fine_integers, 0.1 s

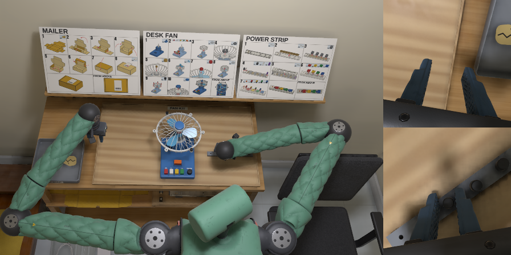R 577 -100 36, 44 -20 -87, -41 -91 0, 21. L 543 531 199, 0 0 -100, 10 100 0, 40. Camera -361 220 1762, 53 -7 -85, -2 -100 7
57660,-10022,3637,28787,-6114,7461,2126,54279,53135,19863,1569,31362,48,3958

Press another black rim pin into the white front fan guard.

57633,-10009,3615,28779,-6108,7446,26,54297,53123,19857,1565,31361,48,3958
